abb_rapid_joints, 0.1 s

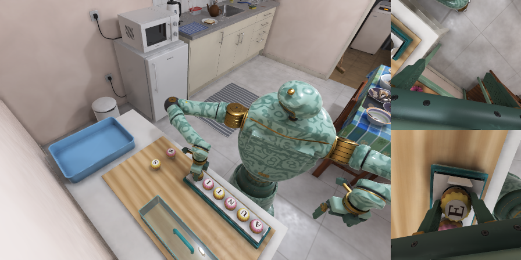R joints 101 82 -95 141 116 -103 -2, 343 -316 877, 1 0 -100, -100 -5 -1, 52. L joints 138 60 -105 130 150 -112 116, 381 243 1023, 0 0 -100, -21 98 0, 110. Torso joints 236. Base. Camera 860 -144 1770, -64 -25 -72, -41 91 5
T_ROB_R: MoveAbsJ [100.8,82.4,-95.3,141.2,115.9,-102.8,-1.6], vmax, fine, tool0;
T_ROB_R: g_MoveTo 52.0;
T_ROB_L: MoveAbsJ [138.1,60.3,-105.0,130.1,150.0,-111.8,116.2], vmax, fine, tool0;
T_ROB_L: g_MoveTo 110.0;
Set_torso [236.1];
Set_base [0.0,0.0,0.0];

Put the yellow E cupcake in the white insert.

T_ROB_R: MoveAbsJ [99.8,82.4,-95.6,141.0,114.3,-101.8,-2.1], vmax, fine, tool0;
T_ROB_R: g_MoveTo 51.3;
Set_base [0.1,0.2,0.0];
